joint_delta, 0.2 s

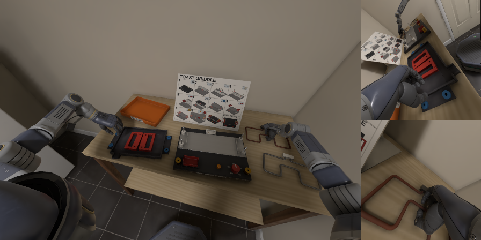R joints 39 63 -70 36 60 -40 -1, 698 -390 -5, 4 0 -100, 100 -7 4, 7, tips 18 32 106, 18 66 108, 6 44 67, -10 43 59, -22 41 53. L joints 69 76 -86 48 114 -88 -105, 474 467 71, 7 0 -100, -19 98 -1, 21, tips 15 -29 124, 21 -65 126, 4 -65 126, -12 -66 122, -28 -67 109. Torso joints 624. Base. Camera 113 19 627, 69 15 -71, 21 -98 0

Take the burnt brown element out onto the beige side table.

R499499500497501500498511t499490501i499503500m500500506r500498505l501498505 L500500500500500500500501t500500500i500500500m500499500r500500500l500500500 B500500500
